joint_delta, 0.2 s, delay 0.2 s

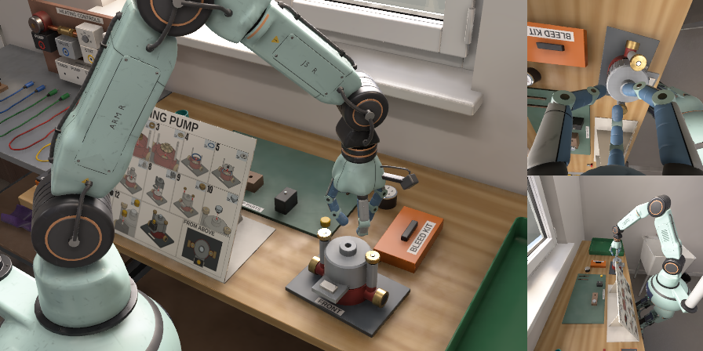R joints 39 22 108 7 44 158, 351 -291 168, 0 0 -100, -93 37 0, 31, tips 0 -23 146, 21 9 146, -19 15 146. Torso joints 280. Base. Camera -443 -704 936, 63 50 -59, 57 -82 -7

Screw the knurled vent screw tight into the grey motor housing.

R350510506482472286504t500498500i502503501m497498501 B500500500
